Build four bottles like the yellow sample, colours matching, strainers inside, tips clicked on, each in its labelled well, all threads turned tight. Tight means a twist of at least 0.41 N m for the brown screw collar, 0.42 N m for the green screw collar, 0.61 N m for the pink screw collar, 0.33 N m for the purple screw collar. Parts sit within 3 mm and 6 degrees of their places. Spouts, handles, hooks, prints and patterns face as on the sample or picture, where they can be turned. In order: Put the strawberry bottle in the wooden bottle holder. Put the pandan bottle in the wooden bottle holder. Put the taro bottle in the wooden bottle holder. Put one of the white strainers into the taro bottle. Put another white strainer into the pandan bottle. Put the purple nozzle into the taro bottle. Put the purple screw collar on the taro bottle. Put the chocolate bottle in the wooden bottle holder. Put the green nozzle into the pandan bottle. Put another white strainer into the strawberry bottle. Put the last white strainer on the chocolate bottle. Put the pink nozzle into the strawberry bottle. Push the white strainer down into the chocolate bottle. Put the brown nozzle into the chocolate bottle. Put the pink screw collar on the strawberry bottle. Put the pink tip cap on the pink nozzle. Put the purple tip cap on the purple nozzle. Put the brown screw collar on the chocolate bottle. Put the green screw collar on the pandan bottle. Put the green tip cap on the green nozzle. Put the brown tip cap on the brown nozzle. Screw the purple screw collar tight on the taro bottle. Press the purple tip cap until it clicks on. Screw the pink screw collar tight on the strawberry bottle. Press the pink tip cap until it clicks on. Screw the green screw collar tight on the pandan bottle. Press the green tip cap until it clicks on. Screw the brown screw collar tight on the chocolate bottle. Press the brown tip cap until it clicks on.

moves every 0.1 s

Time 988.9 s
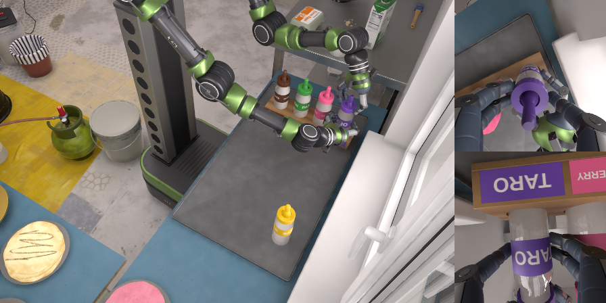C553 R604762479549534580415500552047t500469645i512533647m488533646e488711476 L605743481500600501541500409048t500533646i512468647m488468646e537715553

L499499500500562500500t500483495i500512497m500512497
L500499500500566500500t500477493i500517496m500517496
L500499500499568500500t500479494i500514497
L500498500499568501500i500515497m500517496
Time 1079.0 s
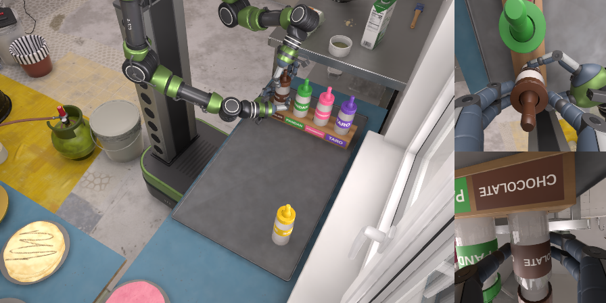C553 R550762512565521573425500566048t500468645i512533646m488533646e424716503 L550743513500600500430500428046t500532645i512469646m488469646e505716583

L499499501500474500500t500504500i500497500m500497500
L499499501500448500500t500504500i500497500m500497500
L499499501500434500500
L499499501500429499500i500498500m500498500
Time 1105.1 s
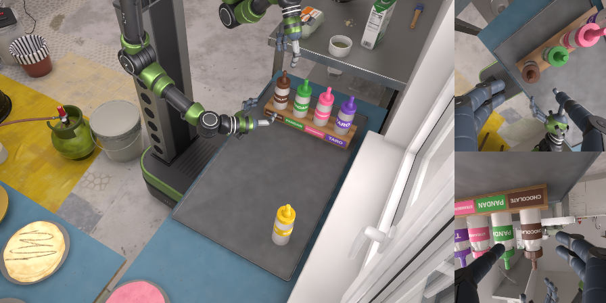C553 R531758489565521574425500566075t500453645i512545647m488545647e420715512 L550712513500600500533500405075t500547646i512455646m488455647e506716579

R489500486 L499458501
R494500494 L499470501
L499483501
hold
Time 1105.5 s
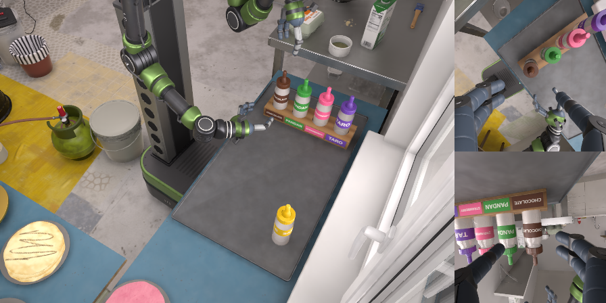C553 R528758485564521574425500566075t500453645i512545647m488546647e422716512 L550701513500600500533500405076t500547646i512455646m488455647e513714571

R499499501
hold
hold
hold
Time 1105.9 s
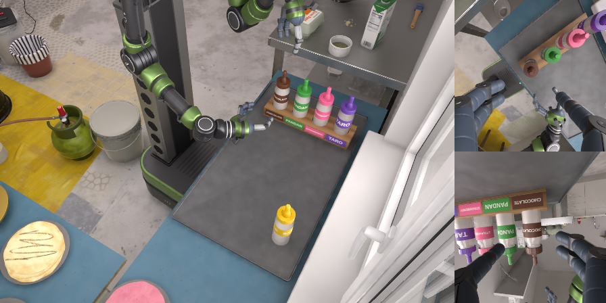C553 R528758485564521574425500566075t500453645i512545647m488546647e422716512 L550701513500600500533500405076t500547646i512455646m488455647e513714570

hold
hold
L499499501
hold
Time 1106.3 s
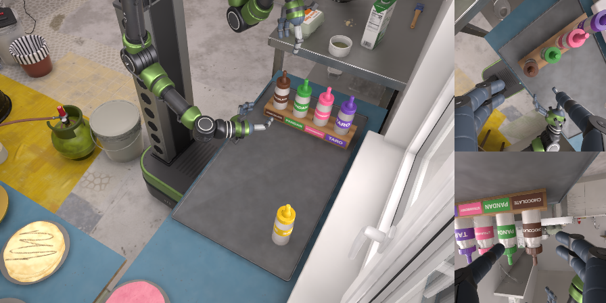C553 R528758485564521574425500566075t500453645i512545647m488546647e422716512 L550701513500600500533500405076t500547646i512455646m488455647e513714570

done
